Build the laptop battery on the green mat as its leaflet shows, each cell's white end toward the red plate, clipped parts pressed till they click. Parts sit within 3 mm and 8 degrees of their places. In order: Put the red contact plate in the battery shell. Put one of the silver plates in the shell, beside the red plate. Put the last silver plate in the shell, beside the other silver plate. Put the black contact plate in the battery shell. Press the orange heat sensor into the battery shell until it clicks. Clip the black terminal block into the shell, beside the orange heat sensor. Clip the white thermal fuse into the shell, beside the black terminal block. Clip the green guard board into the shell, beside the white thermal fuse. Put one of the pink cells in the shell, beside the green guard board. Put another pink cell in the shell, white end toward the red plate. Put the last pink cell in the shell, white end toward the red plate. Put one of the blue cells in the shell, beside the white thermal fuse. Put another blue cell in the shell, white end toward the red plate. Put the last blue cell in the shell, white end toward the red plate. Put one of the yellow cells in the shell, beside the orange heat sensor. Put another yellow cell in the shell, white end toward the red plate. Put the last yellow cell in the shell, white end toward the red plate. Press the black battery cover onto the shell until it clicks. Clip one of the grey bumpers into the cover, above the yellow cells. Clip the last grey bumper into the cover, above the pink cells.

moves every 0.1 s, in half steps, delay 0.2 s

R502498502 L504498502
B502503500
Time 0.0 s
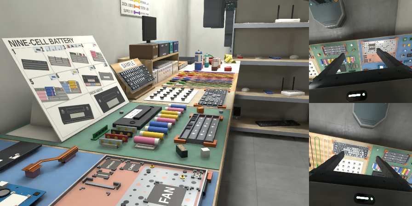C515 R573514504500600500471500404128e615440578 L528499367500600500471500404128e599420320

B507512500
L500498498 B514523500
R497500494 B520534500
B525542500
B529548499
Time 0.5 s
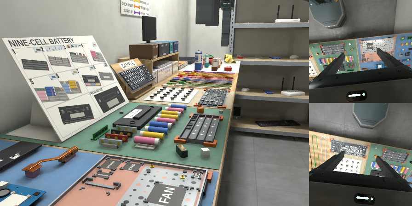C515 R566514498500600500471500404128e607440571 L521498361500600500471500404128e591420313

B531552499
B531552500
B530549500
R506498503 B527545500
B523538499
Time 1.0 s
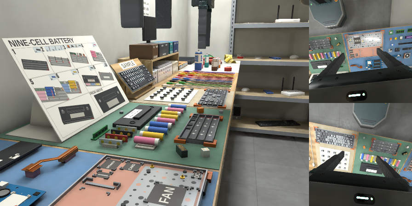C515 R541514475500600500471500404128e583440549 L496499338500600500471500404128e567420292

B517528499
B510517500
B504507501
hold
hold
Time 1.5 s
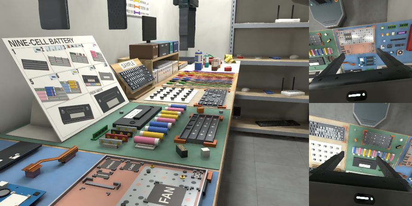C515 R530514465500600500471500404128e572440539 L484499328500600500471500404128e556419281

L500500500
hold
hold
hold
hold
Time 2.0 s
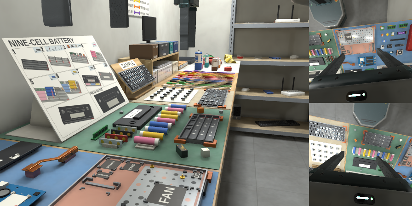C515 R530514465500600500471500404128e572440539 L485499328500600500471500404128e556420281

R504498502
R502504500 L502502502
R502518500e496520498 L502516500e494518503
R502534500e498538498 L502534500e494534503
R502550502e498552500 L504550500e494548503
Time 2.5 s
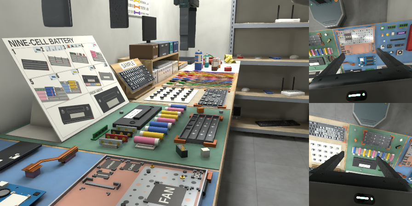C515 R530515465500600500471500404128e572441539 L485500328500600500471500404128e555420281

R502554502e498556500 L502554502e494550503
R504552502e498554500 L502550502e494550503
R504548500e498552500 L504546502e496548504
R504546500e498550498 L504546500e496548504
R502544500e498550498 L504544500e496548504
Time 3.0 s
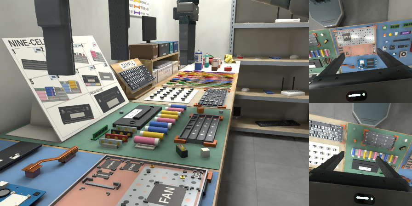C515 R530526465500600500471500404128e571450539 L485511328500600500471500404128e555429281

R502534502e500544498 L502534500e497544506
R502518502 Le497528506
hold
L504496502
hold
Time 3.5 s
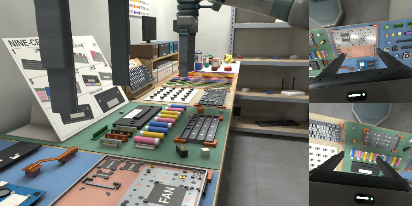C515 R530534465500600500471500404128e572460539 L484519328500600500471500404128e556440281

hold
hold
R491502489500500500460
R478506474500500500460
R458510454500502500460
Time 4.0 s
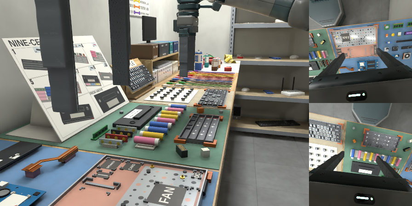C515 R530534465500600500471500404107e571460538 L485519328500600500471500404128e556440281

R443514439500502500460
R425518421500502500460
R410522405500502502470e428518393
R401524396e429520379
R400526392e434526371
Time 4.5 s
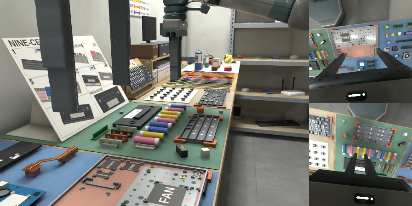C515 R515537449501600500470501405018e558463522 L485519328500600500471500404128e556440281

R400524392e440534366
R400524392e447536357
R398524392500502504500
R399526396
R414538410500502504500
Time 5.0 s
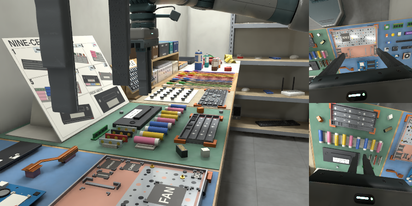C515 R492543425502600500469501405018e545470490 L485519328500600500471500404128e556440281

R434548430500502504500
R461556460
R483554484
R496542500
R502528500
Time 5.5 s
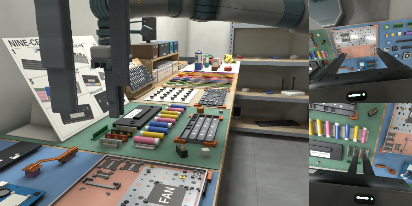C515 R478554410501600501468501405018e542480466 L485519328500600500471500404128e556439282

R502514500
hold
hold
hold
hold
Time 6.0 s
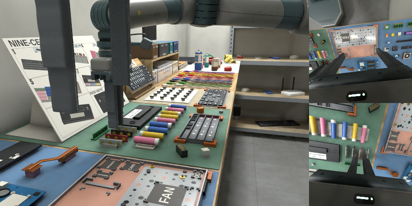C515 R478559410500600500468500405018e541483467 L485519328500600500471500404128e556439282

hold
hold
R506496503
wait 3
R502514502
R500530502498502500500
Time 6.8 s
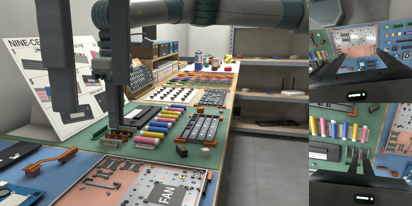C515 R478558410500600500468500405018e541482467 L485519328500600500471500404128e556439282

R500538502
R500530502
R504518502
R504508500
R504502502
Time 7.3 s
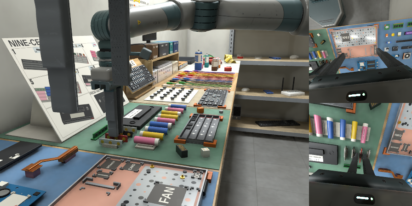C515 R478565410500600500467500406018e541487467 L485519328500600500471500404128e556439282

R502500502500500500482
hold
hold
hold
R504496502
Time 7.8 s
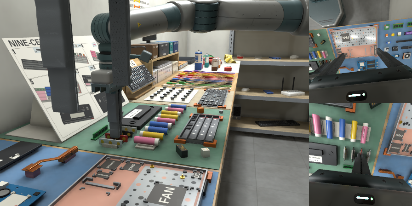C515 R478566410501600500467500406002e541487467 L485519328500600500471500404128e556439282

R504486502
R506472503
R513452509
R529442517
R557450537
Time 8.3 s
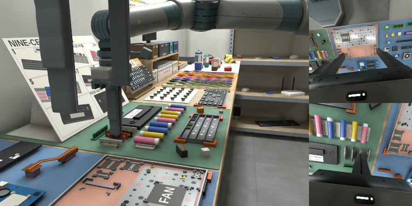C515 R478562411500600500467500406002e541485468 L485519328500600500471500404128e556439282

R587468556
R610484572e520464630
R623494578e528464629
R629496580e533472622
R631500580e539480618
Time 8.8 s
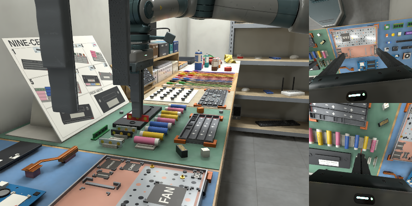C515 R494555421499600500467499406002e543476487 L485519328500600500471500404128e556439282

R631498582
R629500582
R629498582
R629500582
R618502575e553490583
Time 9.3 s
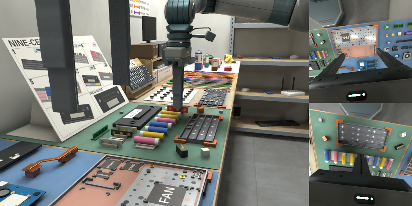C515 R526555441499600499467499406002e555469520 L485519328500600500471500404128e556440281

R604506566
R578516549
R553524533
R530528519
R513524509
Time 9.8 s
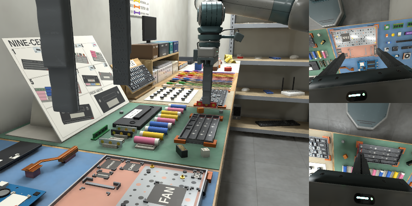C515 R546557454500600499467499406002e565468534 L485519328500600500471500404128e556440281

R506514503
R504506500
hold
hold
hold
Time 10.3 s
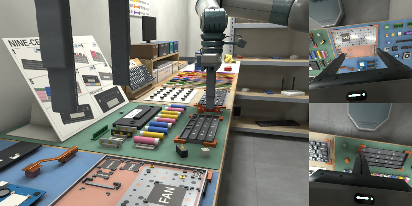C515 R548561456501600500467500406002e565471536 L485519328500600500471500404128e555440281

R500502500
R500508500500498502500
R500514498
R502514500
R502514500
R502512500
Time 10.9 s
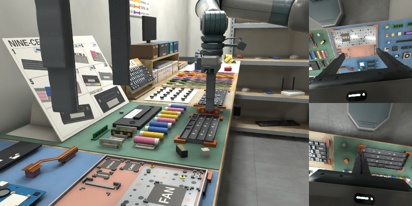C515 R548563455500600500468500405002e565473536 L485519328500600500471500404128e555440281

R502512500
R502510500
R502508502
hold
hold
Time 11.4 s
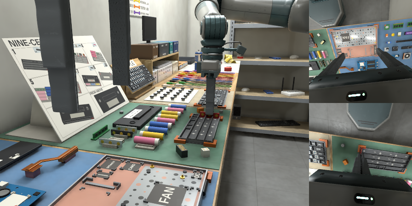C515 R548566455500600500468500405002e564475535 L485519328500600500471500404128e555440281

R502500502502500502514
R502498502502500502511
R502488500
R500472500
R490454495
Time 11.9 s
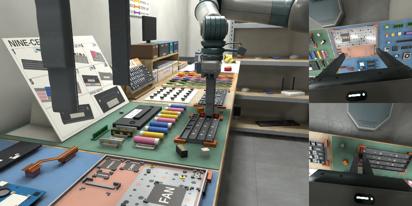C515 R548566455499600500468500405013e564475535 L485519328500600500471500404128e555440281

R475444488500500500505
R438452472
R404470457
R381488445e449500421
R371496440
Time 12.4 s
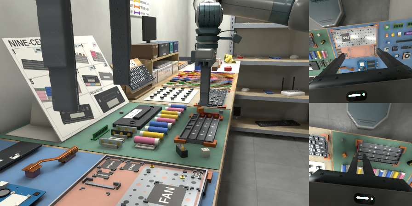C515 R540556452499600500468500405018e563470533 L485519328500600500471500404128e555439281

R367498439
R365498439500502502500
R365498439
R367500439
R377502444
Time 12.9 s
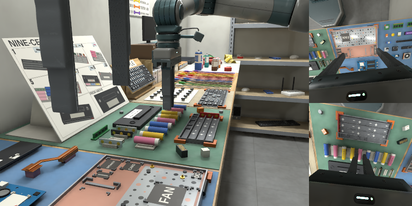C515 R507555437501600500467501406018e549473508 L485519328500600500471500404128e556439281

R394504452
R421514465
R448522477
R473526489
R490522497
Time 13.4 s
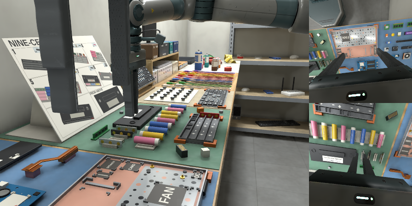C515 R485558426501600500467501406018e543480487 L485519328500600500471500404128e556439281

R498512500
hold
R502500502
hold
hold
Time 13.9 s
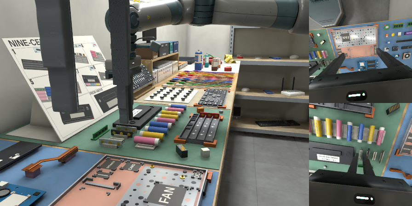C515 R483561425500600500467500406018e542482486 L485519328500600500471500404128e556439281

R502510500
R500522500
R500526498500498500500
R502520500
R502512500
hold
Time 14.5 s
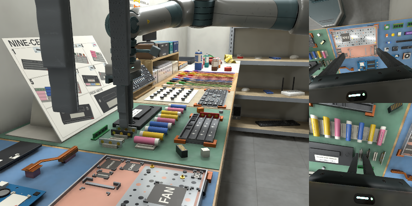C515 R483565425500600500467500406018e542484485 L485519328500600500471500404128e556439281

hold
hold
R504498502500500500482
hold
hold
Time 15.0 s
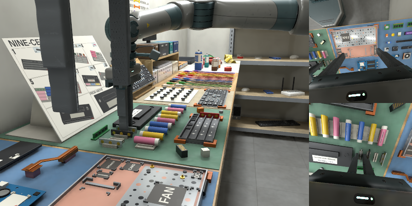C515 R483566425500600501468500405013e542485485 L485519328500600500471500404128e556439281

hold
R502492500
R502480500
R508464501
R516448503
R541446510
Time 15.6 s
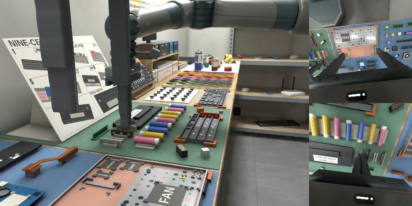C515 R483563425500600501468500405002e542483486 L485519328500600500471500404128e556439281

R575458519e515458556
R604476526
R622490529
R630496530
R632498530
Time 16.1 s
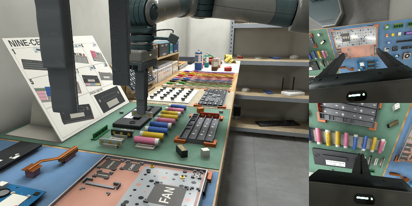C515 R500555429498600501468500405002e546474500 L485519328500600500471500404128e556439281

R634498530
R634500530e528482561
R626502530e527484555
R612504526e522490542
R590512520e515502534
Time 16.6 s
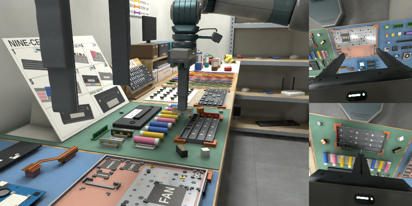C515 R529555436498600500468500405002e553469515 L485519328500600500471500404128e556440281

R565520514e506510519
R539526510e501516510
R520526506
R508518503
R502508500
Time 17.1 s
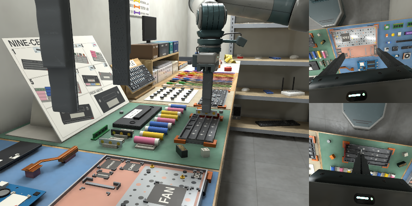C515 R542560439500600501468500405002e555470520 L485519328500600500471500404128e555440281

R502502500
hold
hold
R502502500
R500508500498502500500
R500514500
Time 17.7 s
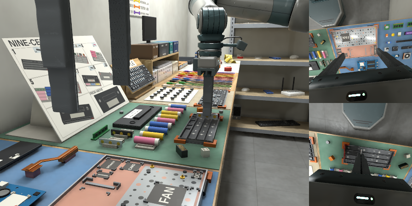C515 R542561439500600501468500405002e555471519 L485519328500600500471500404128e556440281

R502514500
R502514500
R502512500
R502510500
R502510500
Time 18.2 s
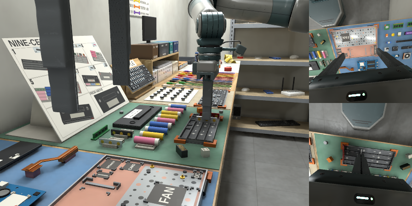C515 R542564439500600500467500406002e554474520 L485519328500600500471500404128e556440281

R502506500
hold
hold
R502500500500500500514
R502500500500500500511
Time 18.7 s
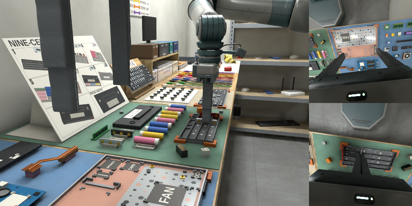C515 R542566439500600500467500406002e554475519 L485519328500600500471500404128e556440282

hold
hold
R504490502
R504480502
R498464500
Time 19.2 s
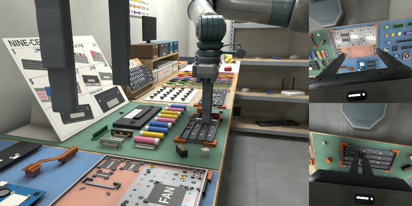C515 R542566438500600500467500406013e554475519 L485519328500600500471500404128e556440281

R489448493
R466448481500500500505
R435460464
R406478449
R389490441e465510422
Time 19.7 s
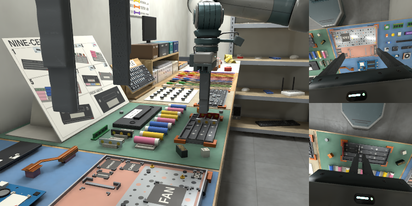C515 R536557435500600500467500406018e553470516 L485519328500600500471500404128e556440281

R385496439e464514412
R383498437500502502500e466518408
R383498437e467526401
R381498437e472526395
R383500437
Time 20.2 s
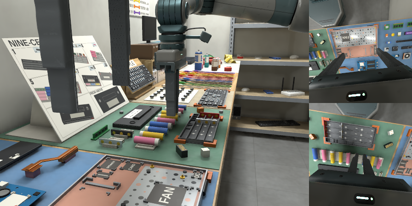C515 R510555421501600500466501406018e546473496 L485519328500600500471500404128e556439281

R383498437
R391500442
R401502447500502504500
R419510458
R442518471
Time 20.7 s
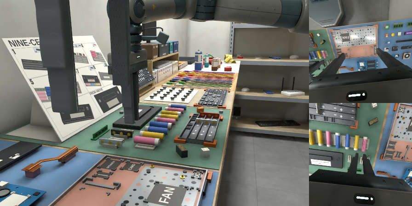C515 R484556407502600500466501406018e542480469 L485519328500600500471500404128e556439282

R463522483
R483524492
R494518499500500502500
R500510502
hold
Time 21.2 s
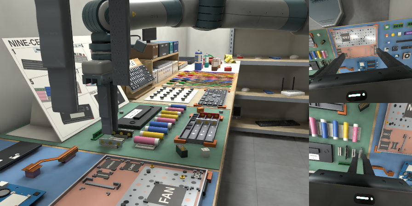C515 R475560402501600500465500406018e542486455 L485519328500600500471500404128e556439282

hold
hold
R506510503500498502500
R506520503500496502500
R506524503500496502500
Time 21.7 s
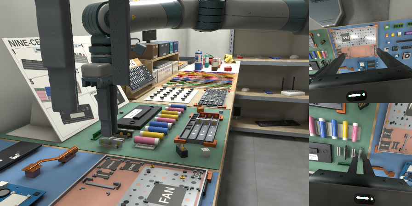C515 R475561402500600500466500406018e542487455 L485519328500600500471500404128e556439282

R504520502
hold
R504504500
hold
R504500502500500500482
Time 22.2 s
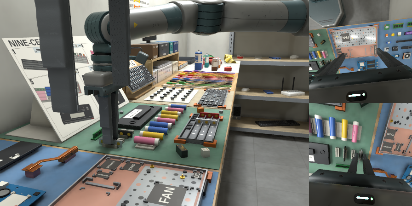C515 R475566402500600500467500406018e542489456 L485519328500600500471500404128e556439282

hold
hold
hold
R504496500
R504486500
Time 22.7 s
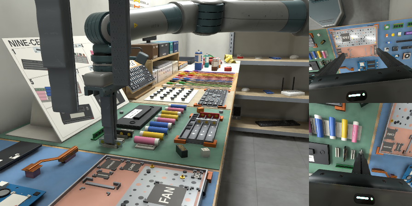C515 R475566402500600500467500406002e542489456 L485519328500600500471500404128e556439282

R504474502
R514454505
R525444508
R553450517
R576468525
R599484533
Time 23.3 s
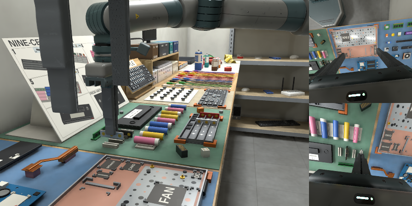C515 R477559403499600500467500406002e542484459 L485519328500600500471500404128e556439282

R617492539
R631496542e513468602
R637496543
R639498543
R636498545
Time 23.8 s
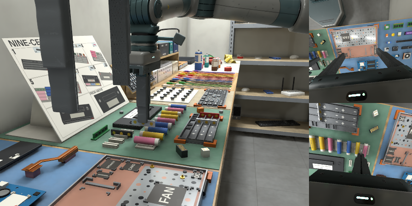C515 R498555410498600500467499406002e543475483 L485519328500600500471500404128e556439282

R629502542
R615504537
R594512531
R566522520
R541526514
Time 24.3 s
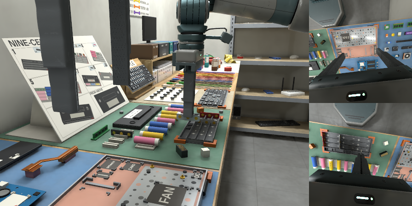C515 R530556420498600500467499406002e548469502 L485519328500600500471500404128e556440282

R520524506
R508516503
R502510500
hold
hold
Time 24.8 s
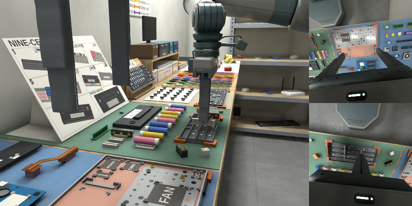C515 R537561422500600500467500406002e548472504 L485519328500600500471500404128e556440282

hold
R504500502
R504504502
R502510502
R502514500
R502514500
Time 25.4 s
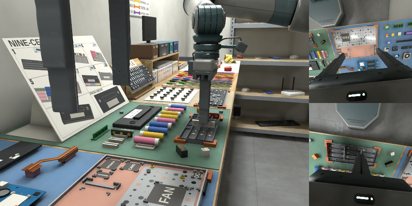C515 R537562422500600500467500406002e548473504 L485519328500600500471500404128e556440282

R502512500
R502512500
R502510500
R502508500
hold
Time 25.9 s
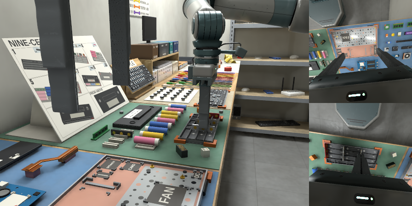C515 R537565422500600500467500406002e547475503 L485519328500600500471500404128e556440282

hold
R502500502500498500514
R502498502500498500511
R502486502500500500500
R502472500
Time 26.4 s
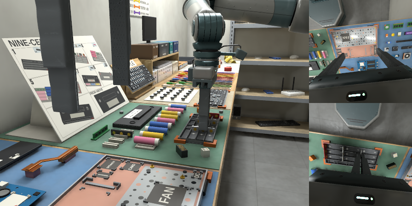C515 R537566422500600500467500405015e547476503 L485519328500600500471500404128e556440282

R492454499
R472444497500500500505
R434452496
R398468493
R372486492
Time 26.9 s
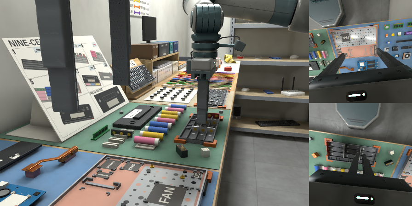C515 R533558422500600500468500405018e548471503 L485519328500600500471500404128e556440282

R358494491e481520444
R356498491e480522434
R356498491
R368500492
R386506493
